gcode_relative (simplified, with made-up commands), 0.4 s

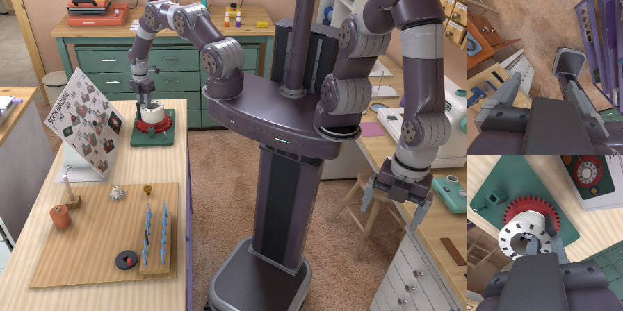R -49 -662 927, 1 0 -100, 14 -99 1, 25. L 272 387 1154, 0 0 -100, 0 -100 0, 94. Base. Camera 924 372 1738, -68 -40 -62, -53 85 3

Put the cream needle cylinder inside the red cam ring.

T1 G91 G1 X0.2 Y0.7 Z-8.6 A0.0 B0.0 C0.0 S0.0
